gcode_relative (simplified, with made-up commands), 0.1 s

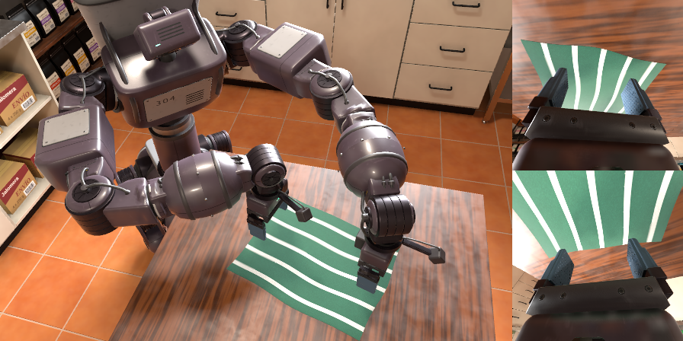R 676 37 69, 0 0 -100, 50 -86 0, 88. L 898 166 65, 0 0 -100, 50 -87 0, 88. Camera 1204 -226 850, -63 29 -72, 47 88 -6

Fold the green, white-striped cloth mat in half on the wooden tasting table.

T1 G91 G1 X0.1 Y-0.3 Z-3.2
T2 G91 G1 X-0.1 Y-0.2 Z-3.4
